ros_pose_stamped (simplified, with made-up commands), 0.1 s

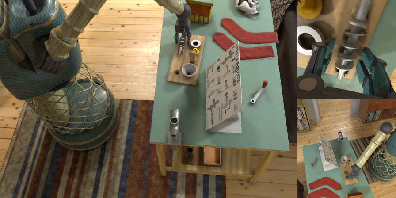R 807 -78 43, 0 0 -100, -88 47 0, 56. Base. Camera 416 -1279 1489, 5 51 -86, 97 -25 -9
pose: {position: {x: 0.8066, y: -0.0777, z: 0.0429}, orientation: {x: 0.517, y: -0.856, z: 0.002, w: 0.001}}
gripper: {position: 0.0563}
base: {forward: 0.0000, left: 0.0000, turn_left: 0.000}

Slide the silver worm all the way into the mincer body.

pose: {position: {x: 0.8068, y: -0.0777, z: 0.0427}, orientation: {x: 0.517, y: -0.856, z: 0.002, w: 0.001}}
gripper: {position: 0.0162}
